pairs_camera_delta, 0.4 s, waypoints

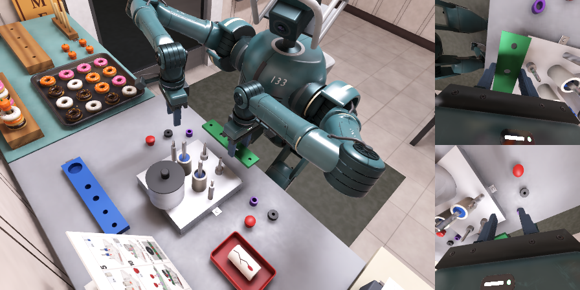R -134 -89 869, -8 64 76, -44 -71 55, 46. L 63 9 865, -7 64 76, -74 47 -47, 48. Base. Camera 771, 8 -64 -76

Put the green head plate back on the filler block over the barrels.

R: position x=-28 y=+2 z=+71 rotation rx=+1.9 ry=-11.2 rz=-13.1 | L: position x=-29 y=-20 z=-68 rotation rx=+0.0 ry=-0.1 rz=+0.1 grip=-10 | base forward=+0 left=+0 turn_left=+0.0
